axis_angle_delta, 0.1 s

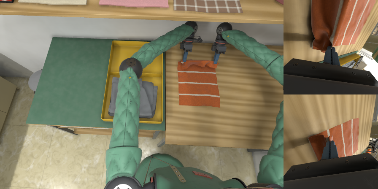R 857 -282 78, -58 0 -82, -82 0 58, 2. L 863 -73 78, -57 0 -82, -82 0 57, 2. Base. Camera 208 183 1046, 37 3 -93, 5 -100 -1

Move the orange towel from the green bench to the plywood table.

right position: -0.5 0.0 -0.4; rotation: -0.02 1.00 0.00 3.5; gripper: 0.1
left position: -0.5 0.1 -0.4; rotation: -0.06 1.00 0.01 3.4; gripper: 0.0
base: 0.0 0.0 0.0
